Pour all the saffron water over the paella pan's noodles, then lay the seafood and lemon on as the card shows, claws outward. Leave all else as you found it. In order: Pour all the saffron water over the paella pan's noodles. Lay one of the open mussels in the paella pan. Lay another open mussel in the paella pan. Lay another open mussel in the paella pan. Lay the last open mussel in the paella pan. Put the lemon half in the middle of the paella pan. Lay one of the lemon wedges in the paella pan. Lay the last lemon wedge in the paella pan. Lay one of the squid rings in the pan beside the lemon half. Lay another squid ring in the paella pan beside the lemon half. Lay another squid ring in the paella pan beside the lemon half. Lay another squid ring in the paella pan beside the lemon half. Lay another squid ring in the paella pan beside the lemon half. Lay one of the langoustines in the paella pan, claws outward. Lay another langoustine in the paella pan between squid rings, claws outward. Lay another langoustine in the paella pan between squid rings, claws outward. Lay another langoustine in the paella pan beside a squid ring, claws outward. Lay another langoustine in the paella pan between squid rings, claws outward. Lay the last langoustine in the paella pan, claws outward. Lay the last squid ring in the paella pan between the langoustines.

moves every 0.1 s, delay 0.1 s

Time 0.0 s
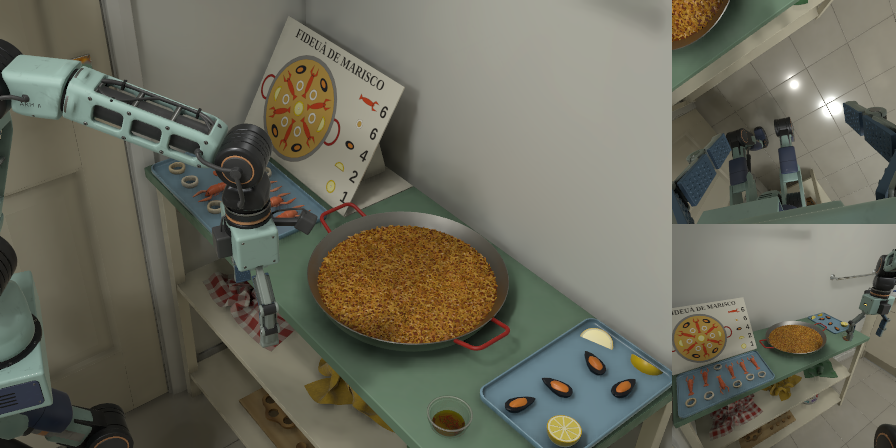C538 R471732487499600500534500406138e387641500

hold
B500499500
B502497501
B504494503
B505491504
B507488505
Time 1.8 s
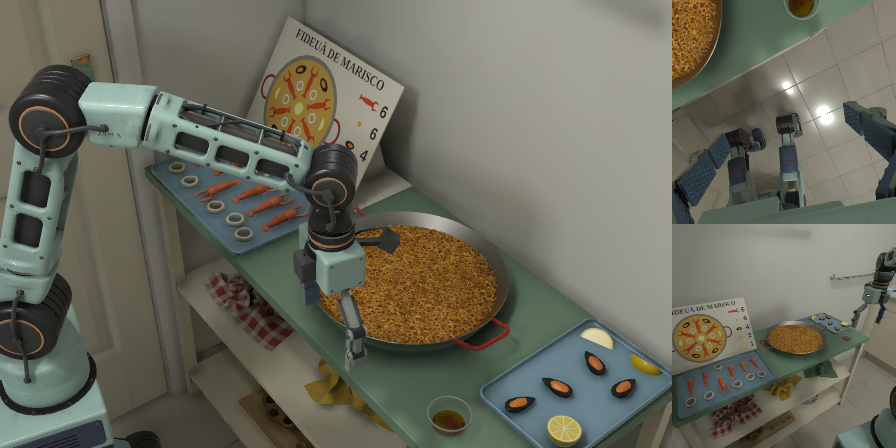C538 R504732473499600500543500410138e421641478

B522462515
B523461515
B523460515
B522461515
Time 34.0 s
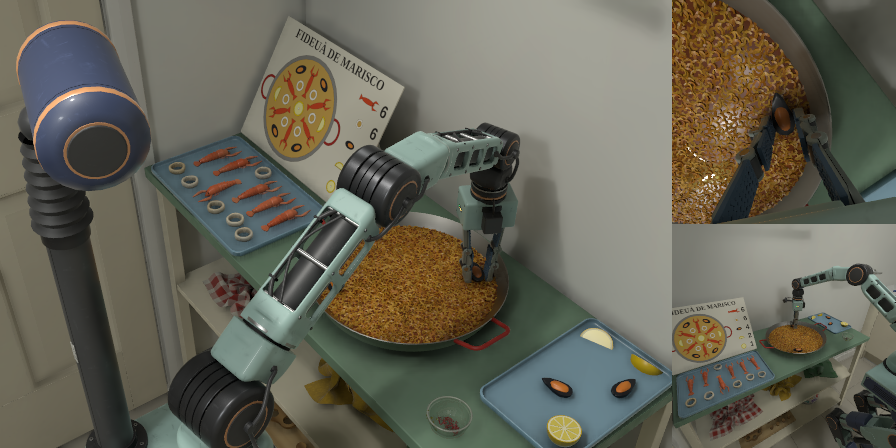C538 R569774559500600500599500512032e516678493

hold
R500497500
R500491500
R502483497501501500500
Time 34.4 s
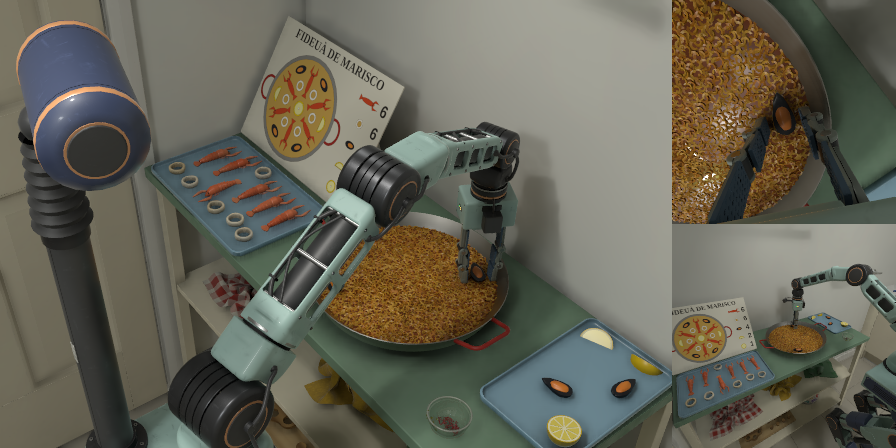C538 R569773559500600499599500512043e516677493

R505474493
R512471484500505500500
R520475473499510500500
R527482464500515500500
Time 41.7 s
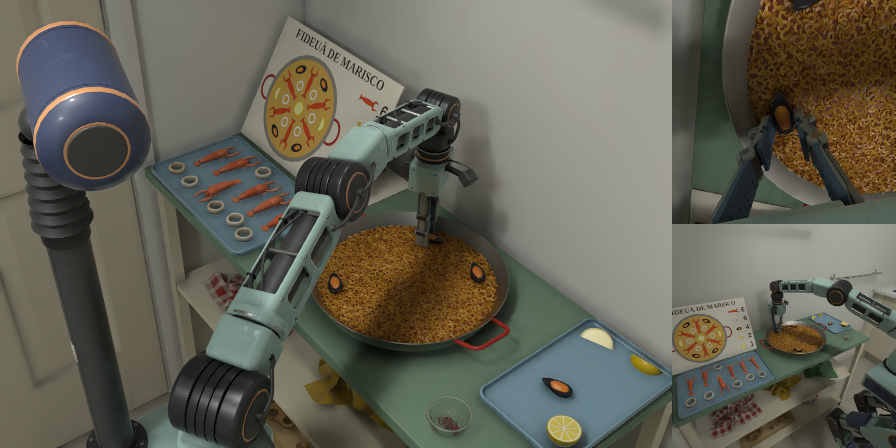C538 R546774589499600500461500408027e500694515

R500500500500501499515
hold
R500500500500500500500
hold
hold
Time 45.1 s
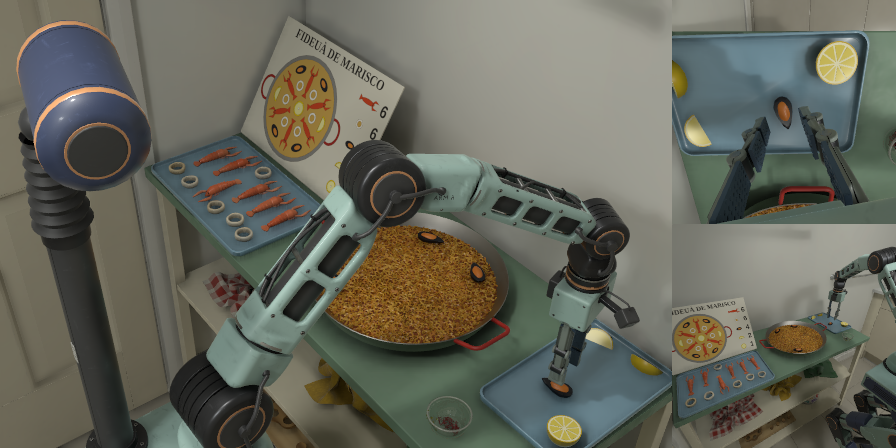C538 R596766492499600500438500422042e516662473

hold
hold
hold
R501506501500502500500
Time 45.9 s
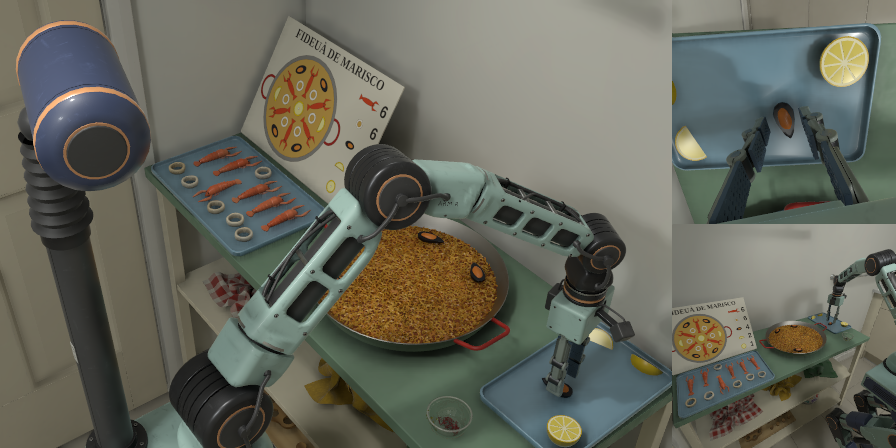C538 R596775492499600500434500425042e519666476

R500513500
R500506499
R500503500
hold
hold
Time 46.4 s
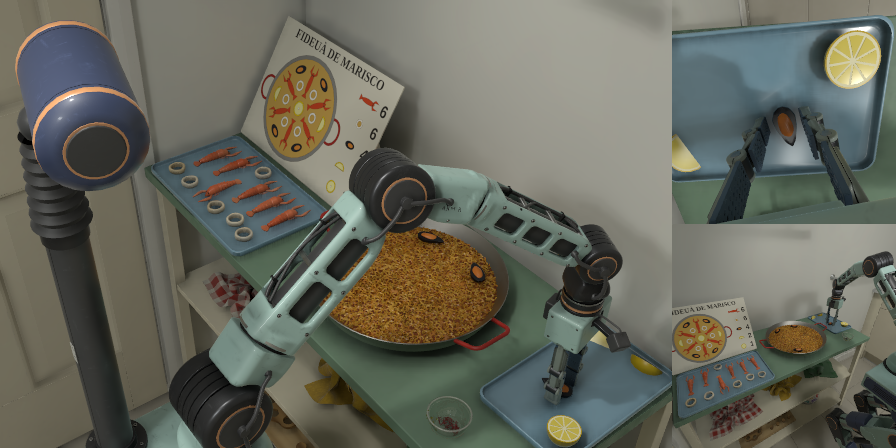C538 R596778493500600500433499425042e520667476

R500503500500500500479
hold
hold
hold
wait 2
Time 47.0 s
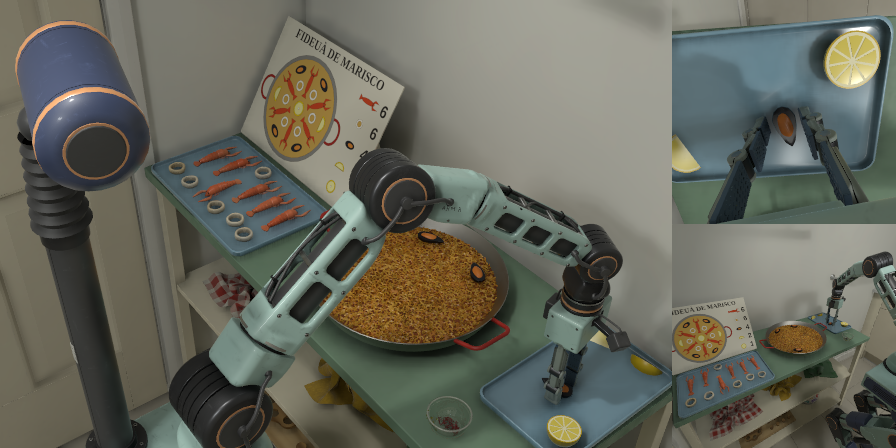C538 R596778492500600499433499426038e520667476

hold
hold
R500499501501500500493
R500493501501500500504
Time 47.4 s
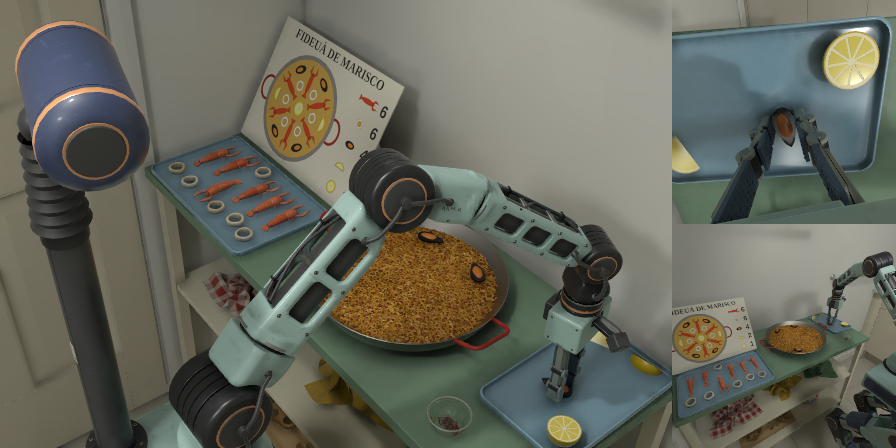C538 R596778492500600500433499426027e520667476

R498481501
R494470503500499500500
R484465507499497500500
R470466513499496500500
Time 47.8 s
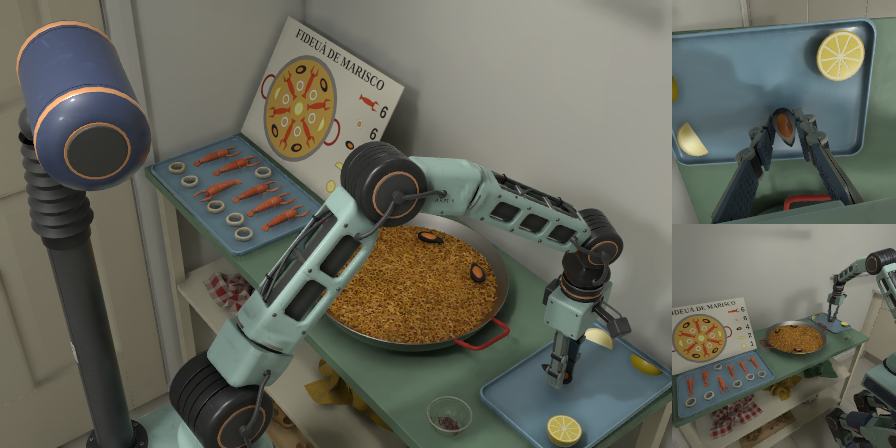C538 R593767494500600500435500424027e514661474

R459473519500495500500
R453482522500493500500
R451489523500493501500
R450494524500493501500
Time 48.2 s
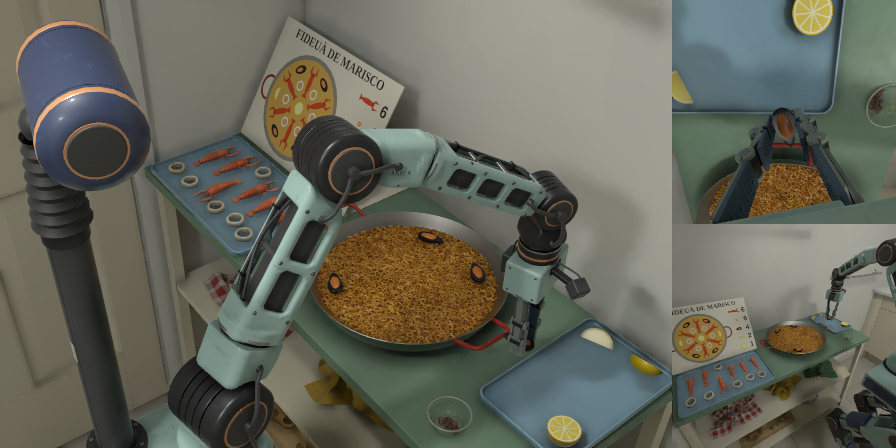C538 R573758503501600501442501419027e499651472

R449498523499493501500
R450500523499494501500
R450501523500494501500
R450502523500493501500
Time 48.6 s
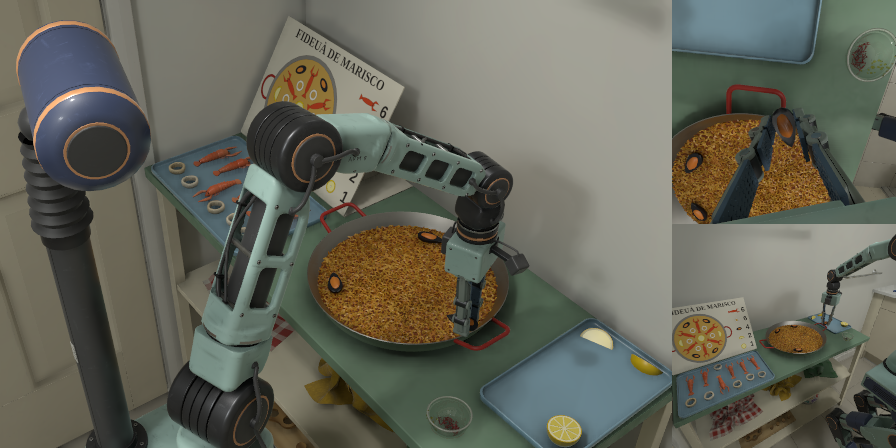C538 R551757513501600500450500413027e487645469

R450506523500493501500
R452510523500494501500
R458514520500495501500
R466519517501496501500
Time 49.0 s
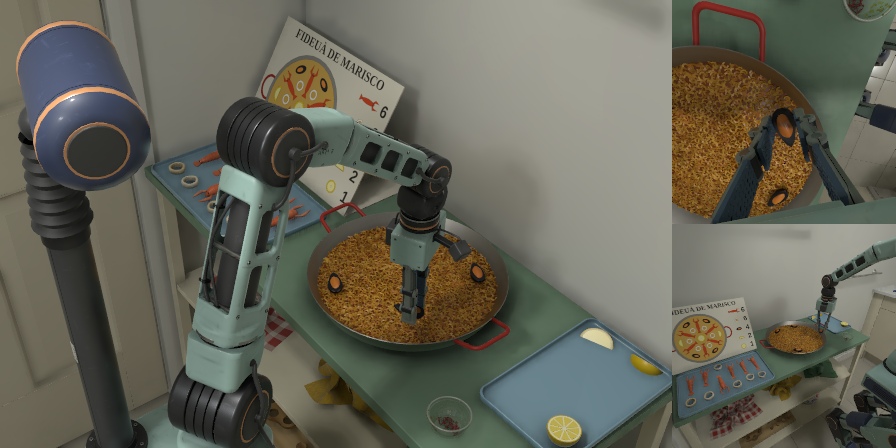C538 R533761521500600499458500409027e481643468

R477523511501497501500
R488525505
R496521501
R500516500500500500500
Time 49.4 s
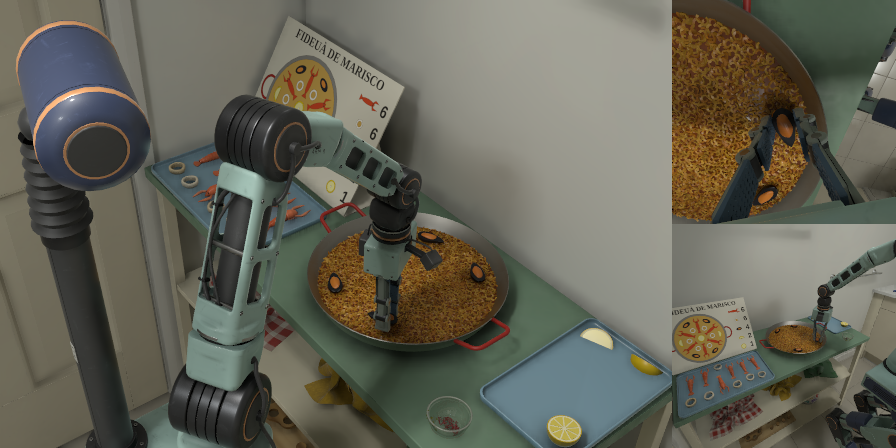C538 R524771525500600500461500408027e480645473

R500509500
R500503500
hold
hold
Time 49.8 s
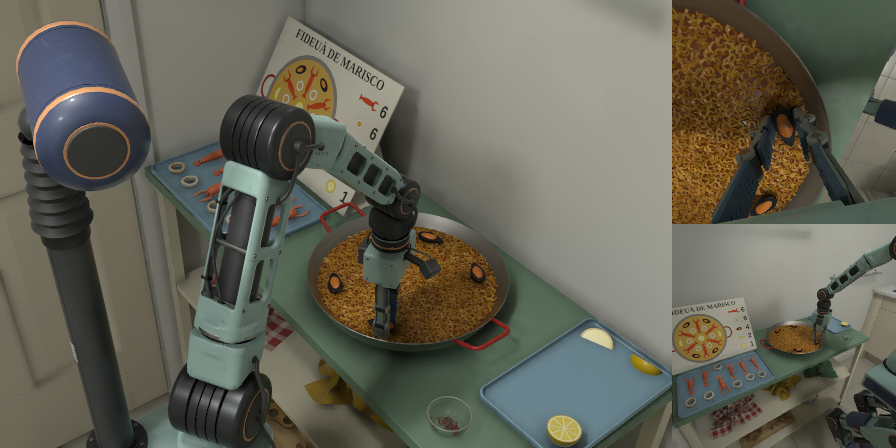C538 R524774525500600500461500408027e481646474

R500501500500500500516
hold
hold
hold
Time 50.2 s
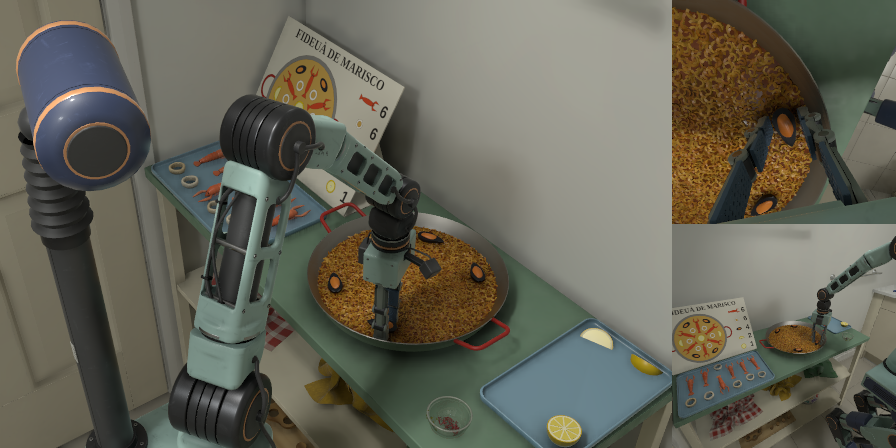C538 R524774525500600500461500408043e481646474

R500499500
R500494500
R501486500
R506477495
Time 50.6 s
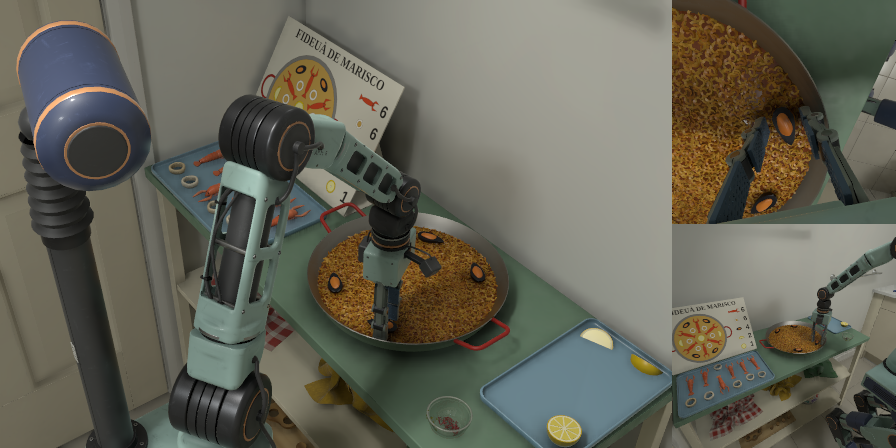C538 R524771525500600500461500408044e480645472

R513471488
R524472478499499498500
R534479470499498497500
R539486465498497497500
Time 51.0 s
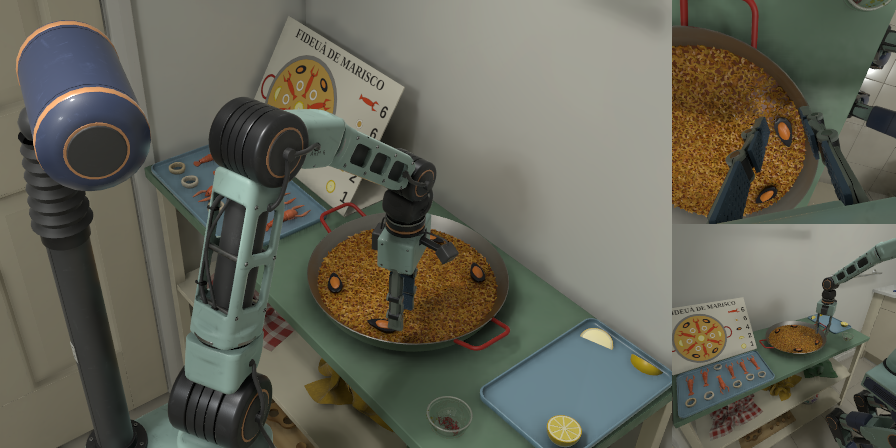C538 R534760516502600500462501407044e479642464

R542491463498498497500
R542496463498498497500
R542499463498497496500
R541500463498497496500
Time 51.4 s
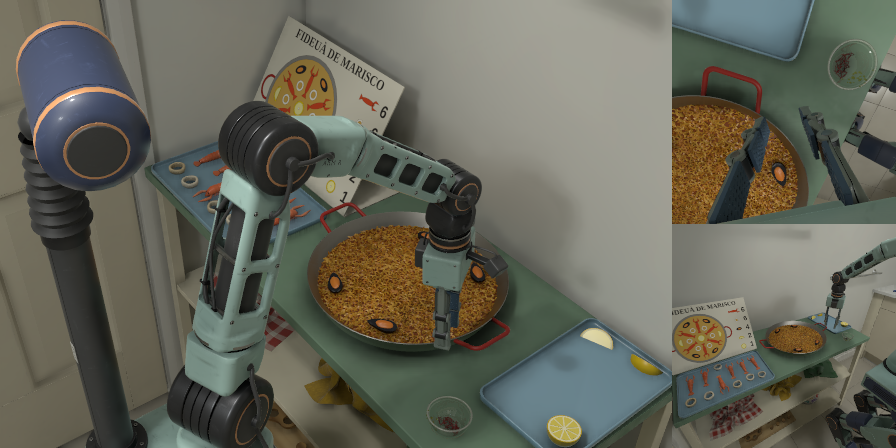C538 R552757500507600498466500406044e483642462

R541500463499498496500
R542500463499498496500
R541502463498498496500
R541504463498498496500
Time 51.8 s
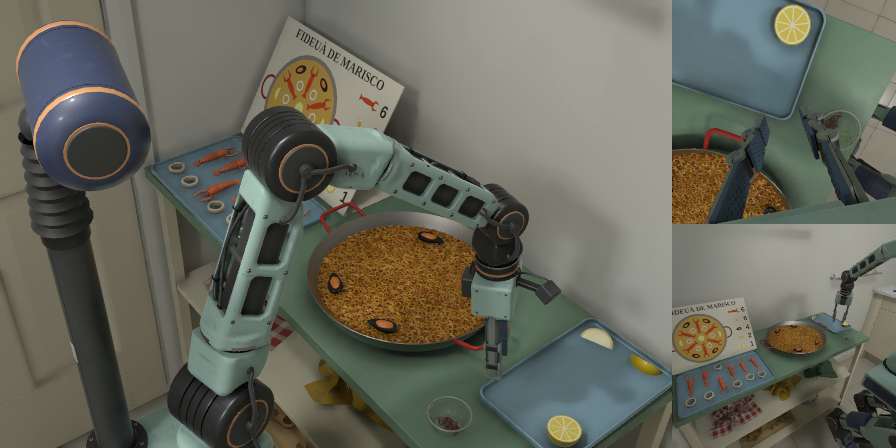C538 R570757484512599496469500405044e490644461

R541506464499497496500
R537509468499498497500
R530512474499499497500
R518514484
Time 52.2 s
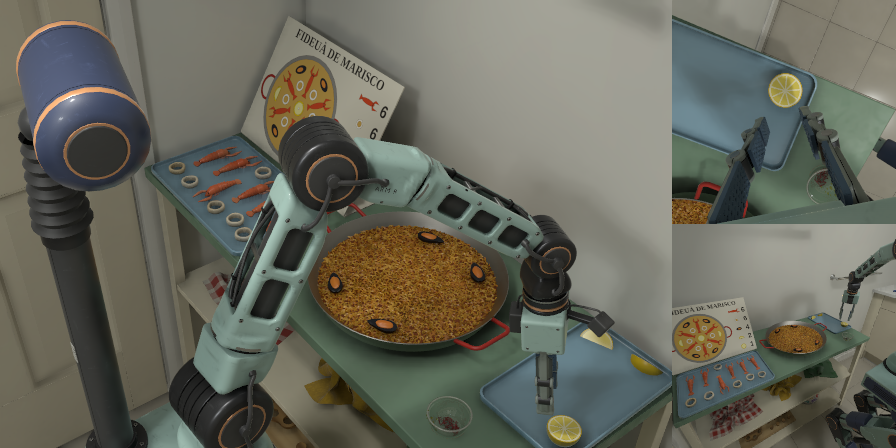C538 R585761472515599495472500404044e498647461

R509512492
R503508497e503503505
hold
hold
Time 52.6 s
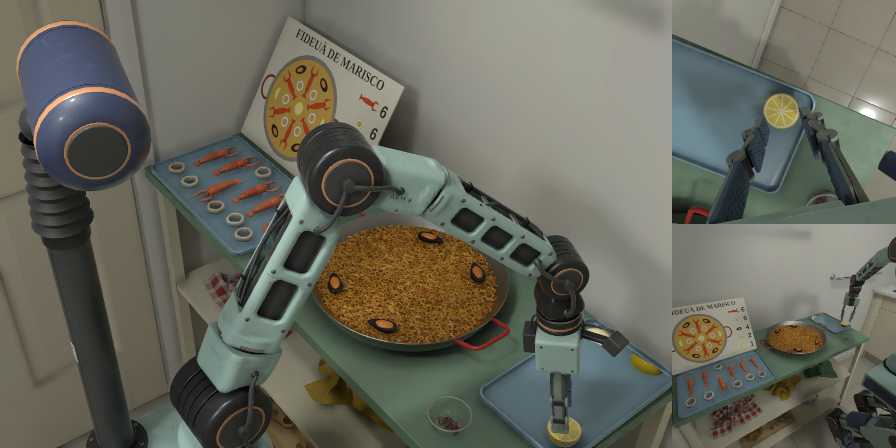C538 R589765468516599495472500404044e503649463

hold
R501502501500500500522
R502505501
R503509501
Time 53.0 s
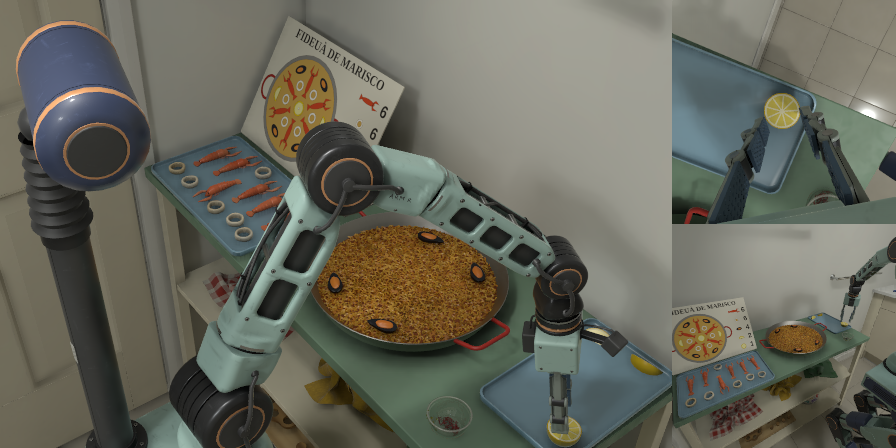C538 R589766469517599495472500404054e503650463

R504512501
R504517501
R504519500
R502517499
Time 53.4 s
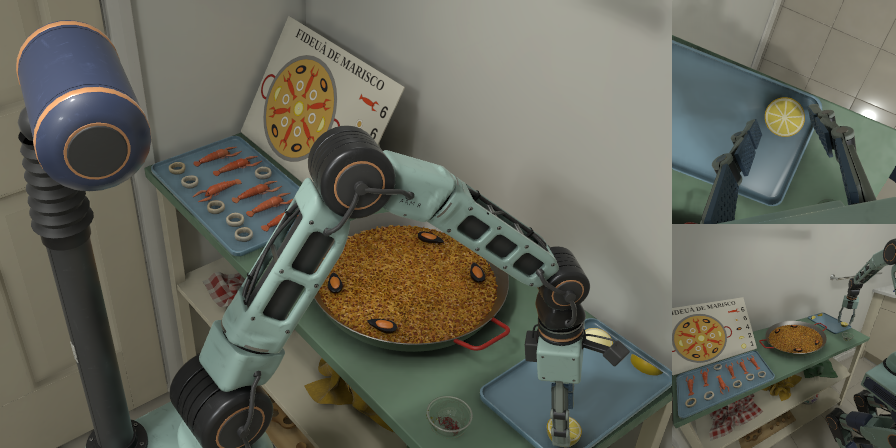C538 R591773469516599495472500404066e508653465

R502511499
R501506499
hold
hold
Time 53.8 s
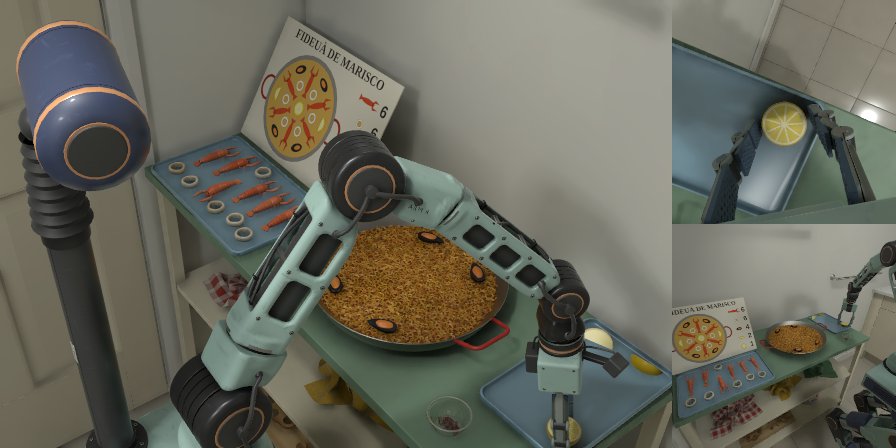C538 R591776468516599495472500404066e509654465

hold
R500500501500500500482
hold
R500500500
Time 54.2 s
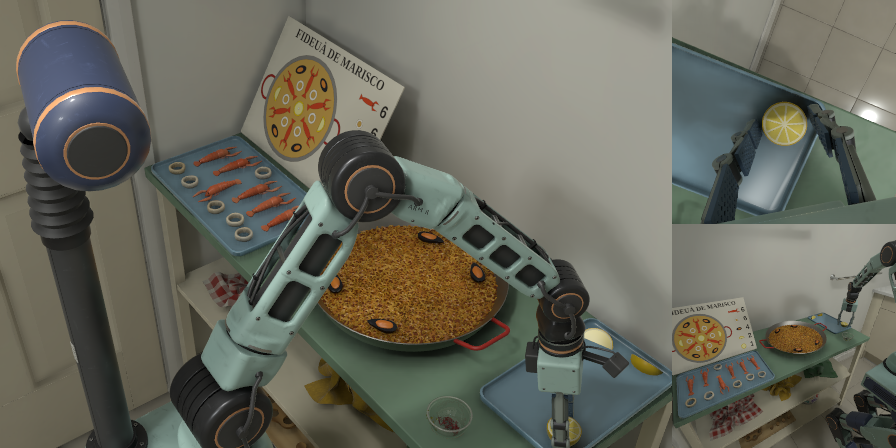C538 R591776469516599495472500404058e509654466

hold
hold
hold
R500496500500500500496
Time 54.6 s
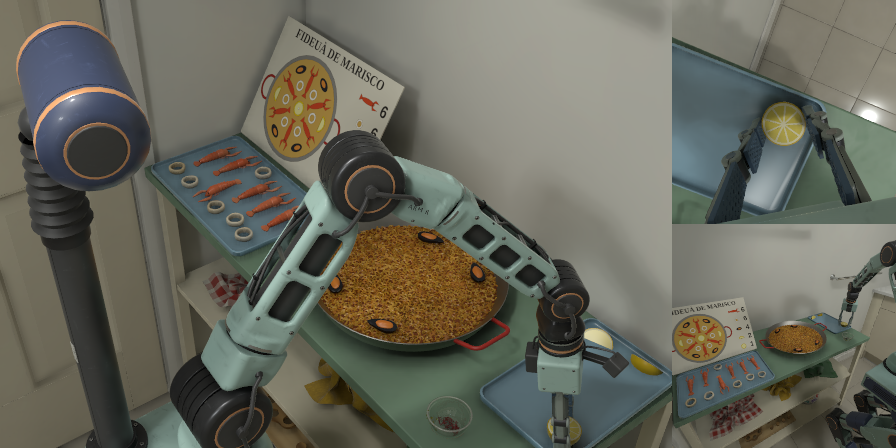C538 R591776469516599495472500404050e509654465

R500490500
R498480503
R495471508
R489468518
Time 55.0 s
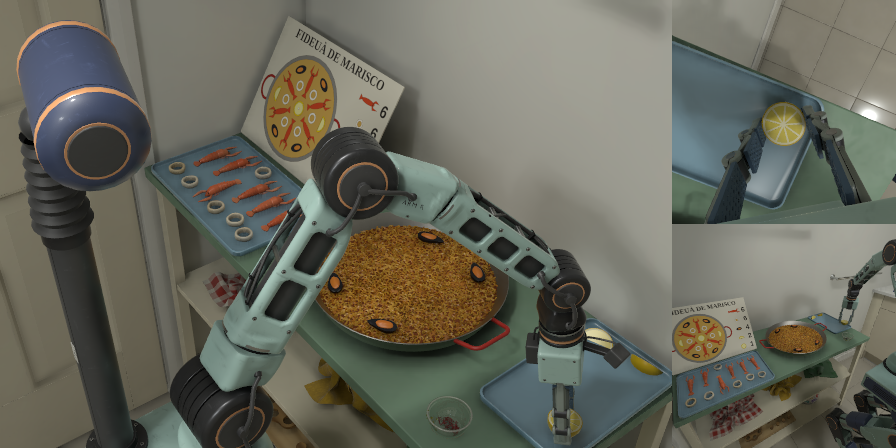C538 R591770469517599495472500404050e507652465

R481472530
R475479540
R472486545
R471492546
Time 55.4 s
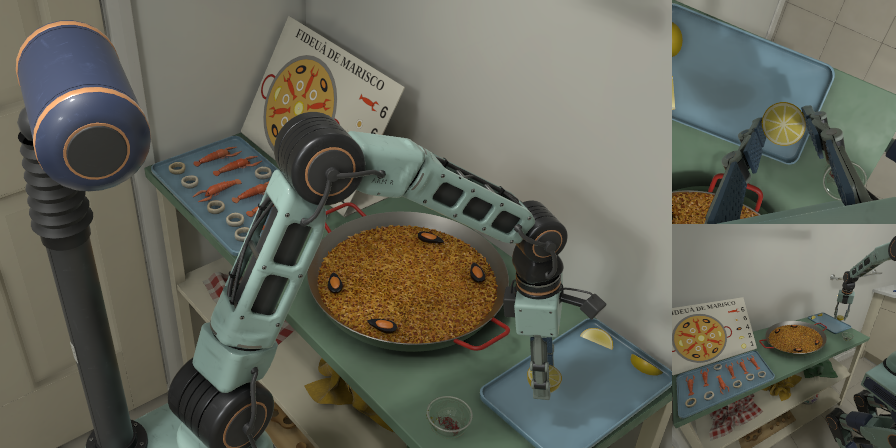C538 R580758486517598495472500404050e495647466

R471496546
R471498547
R471500547
R470500547
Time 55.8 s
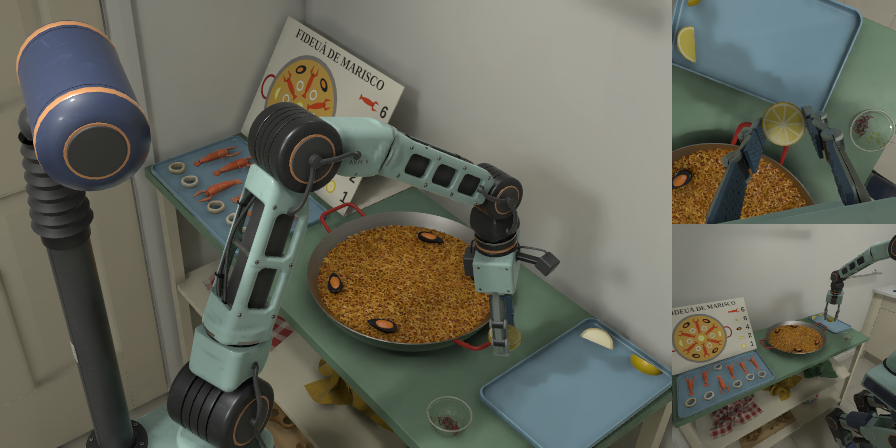C538 R567757506517598495472500404050e488646470

R471500547
R471500548
R471500547
R471501546
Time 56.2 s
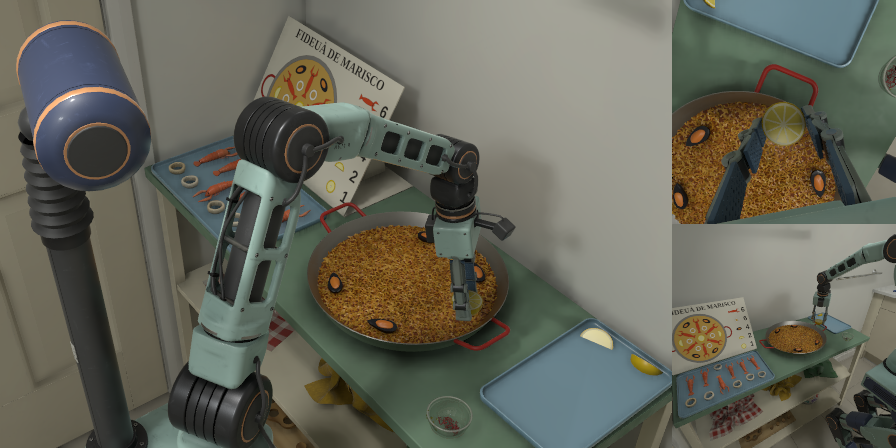C538 R554757527517598495472500404050e484648477

R471502546
R471505546
R472508545
R475512541
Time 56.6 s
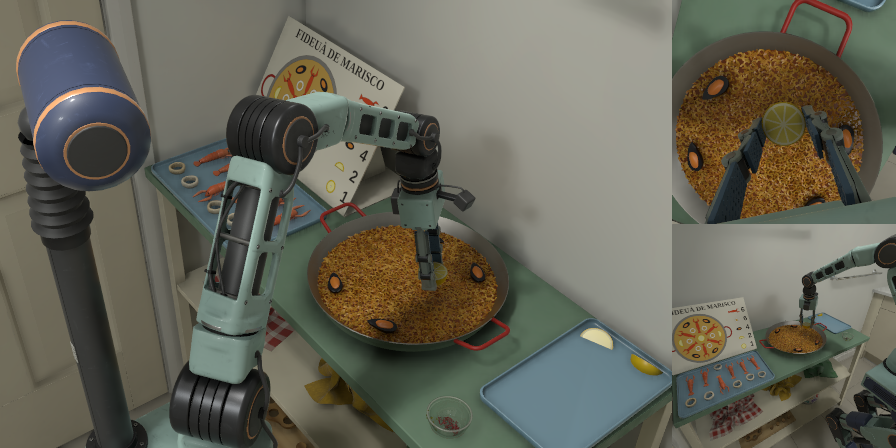C538 R541759547517598494472499404050e481653487

R479517534
R486521523
R493523512
R498520504
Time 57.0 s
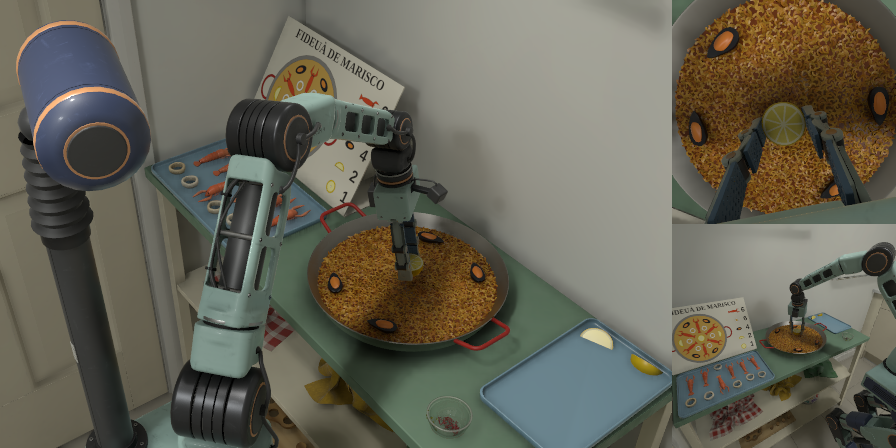C538 R535767557517598494472499404050e480657494

R499515500
R500509500
hold
hold
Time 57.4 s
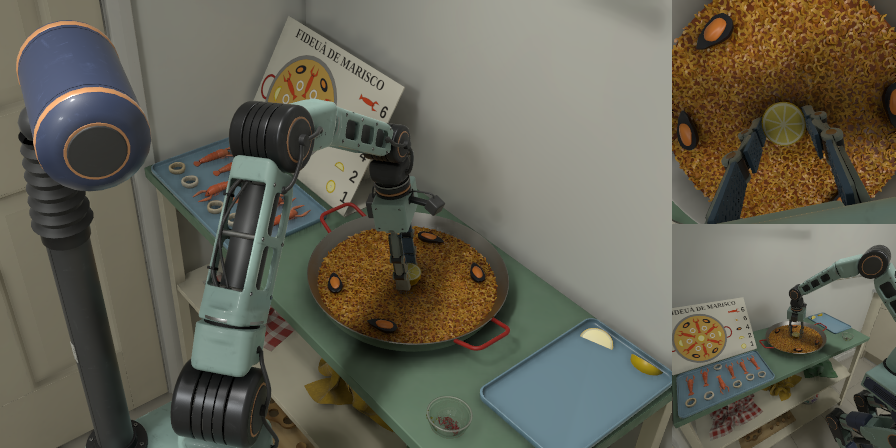C538 R535772557517598495472500404050e480660497

R500501500500500500512
hold
hold
hold
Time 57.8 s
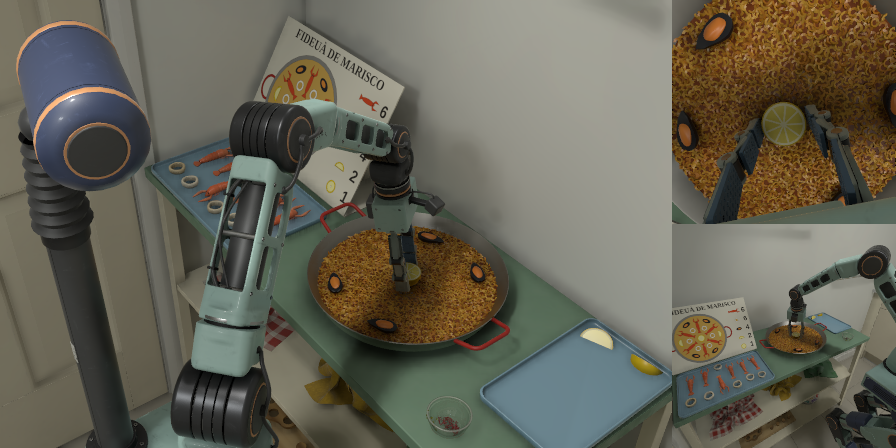C538 R535772557517598495472500404062e480660497

R500498500
R500493500
R501486499
R508477495500499500500
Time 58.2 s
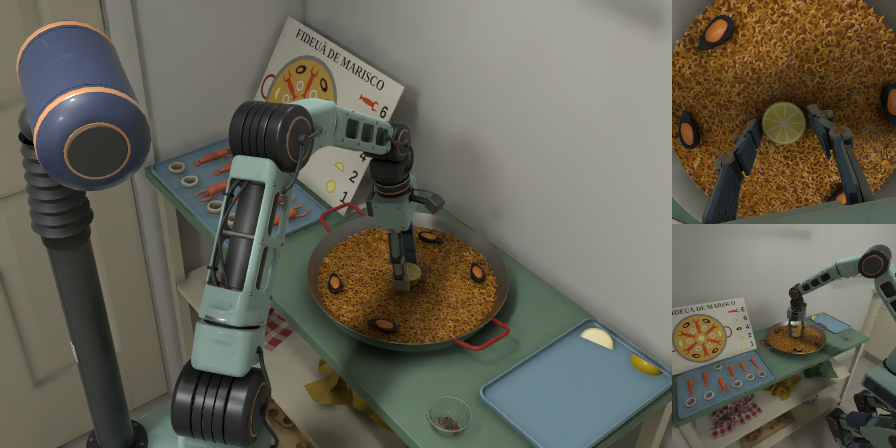C538 R535770557517598495472500404062e480659496

R518472490500497500500
R531475483500493499500
R542482477499489498500
R547489475499486498500
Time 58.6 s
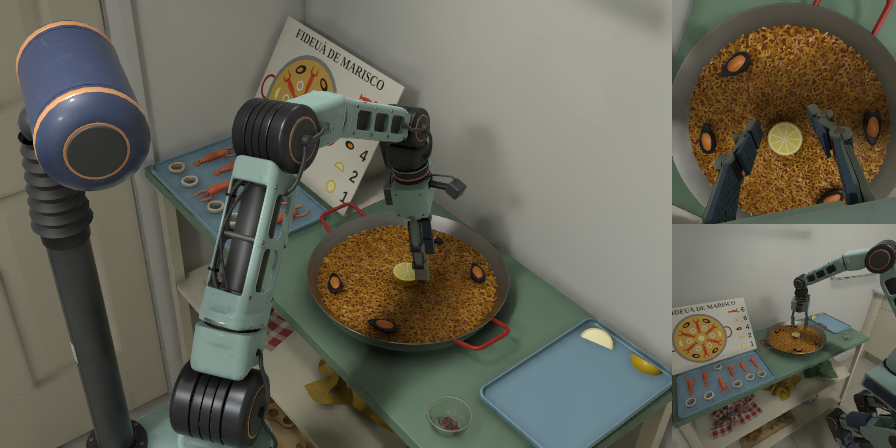C538 R545760552518598496480500402062e482656491

R550493474500484497500
R549497473500484497500
R548498473500484497500
R550499474500483497500
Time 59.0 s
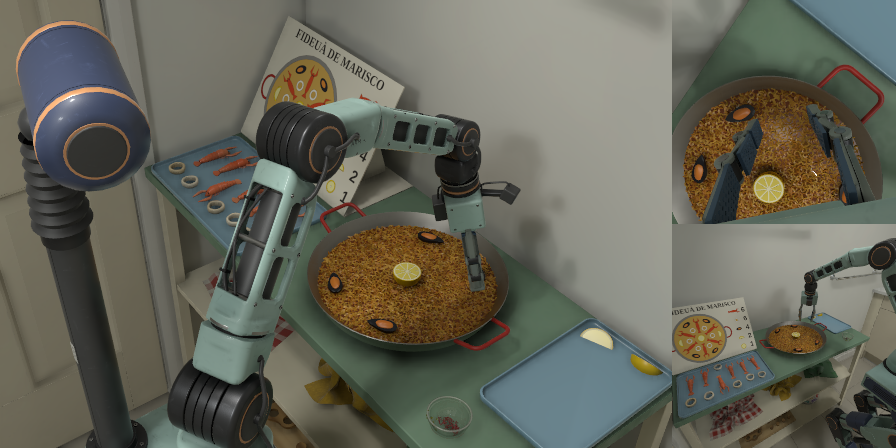C538 R569757539522597502507500400062e493654483

R549499474500484496500
R549500473501484496500
R549500473501484497500
R549500473501483497500
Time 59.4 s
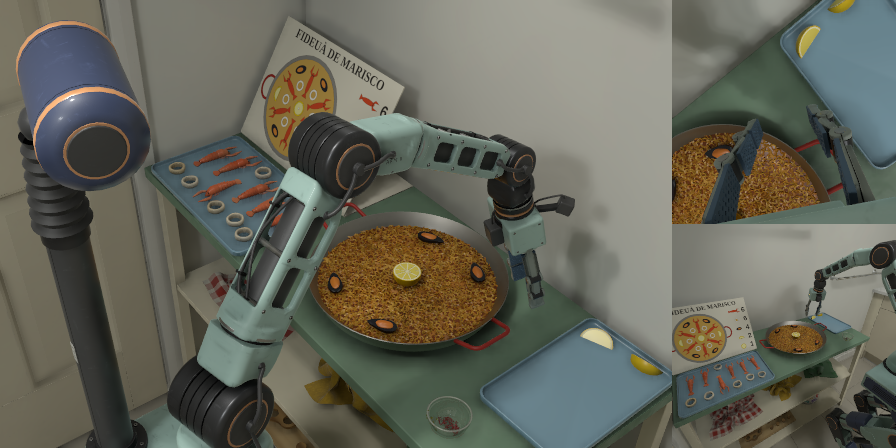C538 R590757528525596508531500405062e505656477

R549499474501483497500
R548500474501484497500
R549501474501484497500
R548503474502484497500
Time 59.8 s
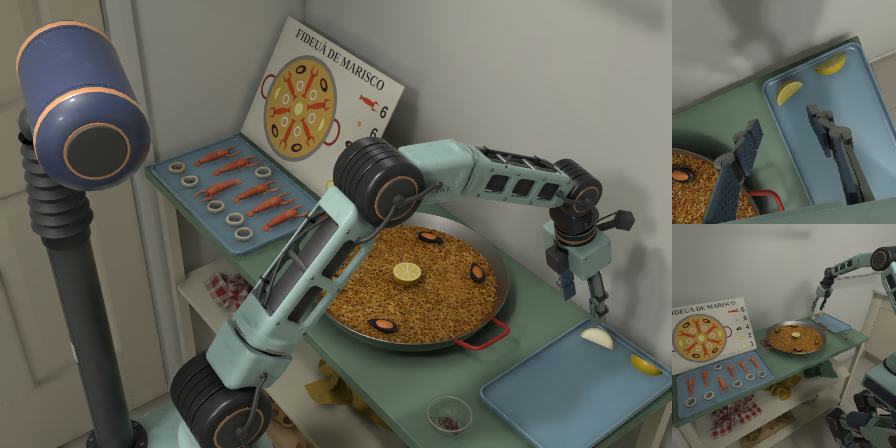C538 R609757518525596515551500414062e515660471

R548505473502484497500
R542508477502488497500
R536510481501492498500
R523511488501496499500
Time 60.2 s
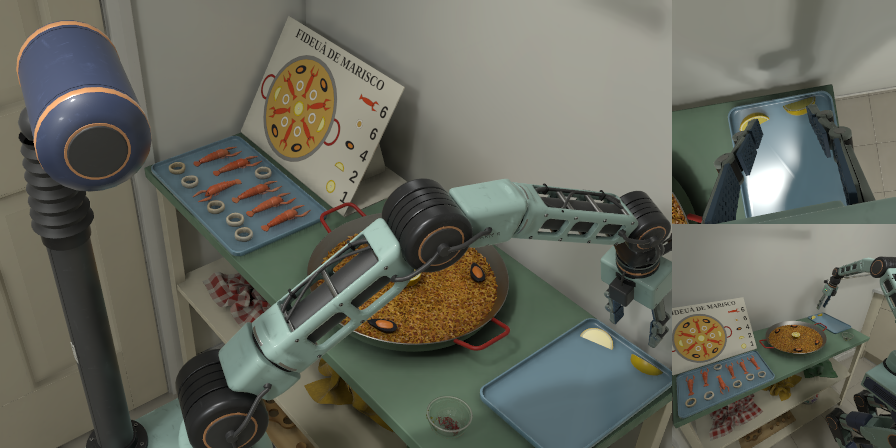C538 R629760508524594523568500426062e530670463

R513512493501498499500
R504507498
R501502500
hold
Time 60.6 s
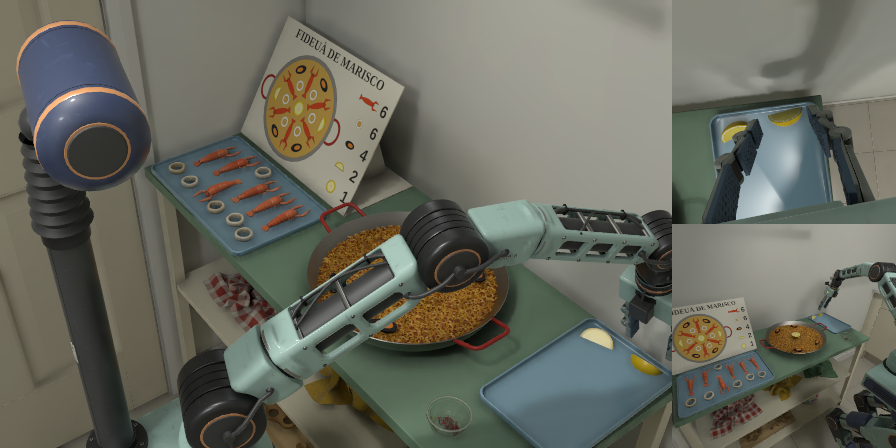C538 R634764505524594524570501429062e536677460

hold
R500502500500500500460
R501504501500500500460
R501508502500500500460
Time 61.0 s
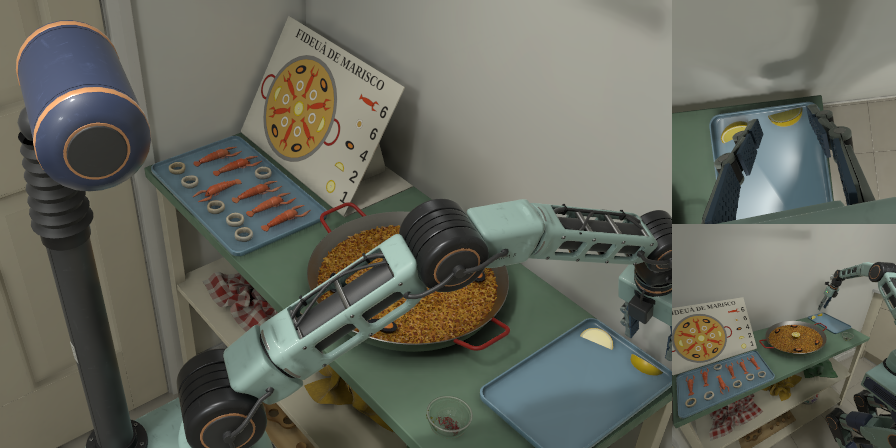C538 R634765505524594524570501429054e536677460

R502511503500500500466
R503514504
R504516505
R504518505
